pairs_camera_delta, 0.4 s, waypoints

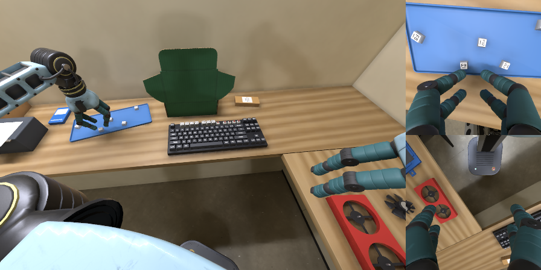R 235 87 214, 0 64 77, -91 -32 27, 112, tips 19 -66 131, 19 66 131, -19 66 131, -19 -66 131. L -382 -49 575, 0 61 79, 92 -31 24, 22, tips 19 19 131, 19 -19 131, -19 -19 131, -19 19 131. Base. Camera 1475, 0 -64 -77

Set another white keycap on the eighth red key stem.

R: position x=+0 y=+0 z=+0 thumb thumb_x=+0 thumb_y=+0 thumb_z=+0 index index_x=+0 index_y=+0 index_z=+0 middle middle_x=+0 middle_y=+0 middle_z=+0 ring ring_x=+0 ring_y=+0 ring_z=+0 | L: position x=-109 y=-20 z=+29 rotation rx=+13.0 ry=+17.6 rz=+25.0 grip=+1 thumb thumb_x=+0 thumb_y=+0 thumb_z=+0 index index_x=+0 index_y=+0 index_z=+0 middle middle_x=+0 middle_y=-1 middle_z=+0 ring ring_x=+0 ring_y=+0 ring_z=+0 | base forward=+0 left=+0 turn_left=+0.0
